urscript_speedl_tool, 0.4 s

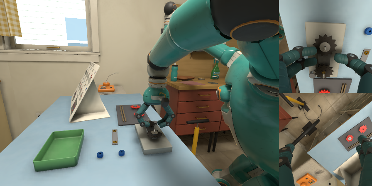R 167 -24 904, 0 100 0, -42 0 -91, 126, tips 0 -75 146, 12 74 147, -12 74 147. L 58 245 458, -1 100 1, -98 -1 -19, 31, tips 0 25 129, 12 -24 131, -12 -23 131. Base. Camera 318, 1 26 97, 100 -3 0

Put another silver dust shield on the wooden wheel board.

speedl(in_tool([0.000, 0.000, 0.000, 0.00, 0.00, 0.00]), a=5) # right
rq_move(0) # right
set_thumb([0.000, 0.000, 0.000]) # right
set_index([0.000, 0.000, 0.000]) # right
set_middle([0.000, 0.000, 0.000]) # right
speedl(in_tool([0.010, -0.001, 0.050, 0.00, 0.00, 0.00]), a=5) # left
rq_move(192) # left
set_thumb([0.000, 0.000, 0.000]) # left
set_index([0.000, 0.000, 0.000]) # left
set_middle([0.000, 0.000, 0.000]) # left
set_base([0.000, 0.000, 0.000])
